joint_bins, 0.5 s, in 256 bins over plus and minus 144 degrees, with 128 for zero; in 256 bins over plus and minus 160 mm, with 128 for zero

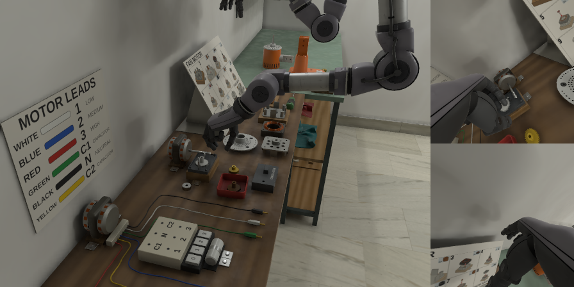R joints 8 -9 136 148 103 -157, 462 -203 391, 13 1 -99, 73 -67 9, 96, tips 15 -12 123, 26 105 124, 5 106 125, -16 106 122, -40 102 103. L joints -21 6 103 4 -43 2, 362 300 97, 4 0 -100, -100 1 -4, 21, tips 15 -29 124, 22 -64 125, 5 -65 125, -12 -42 62, -27 -38 57. Torso joints 644. Base. Camera 126 1180 619, 24 -84 -49, -96 -28 0

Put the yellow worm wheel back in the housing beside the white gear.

128 128 128 128 128 128 255 128 128 128 128 128 128 128 128 128 128 128 128 128 128 128 126 126 123 127 135 127 54 128 128 128 128 128 128 128 129 128 128 129 129 128 128 130 128 128 128 128
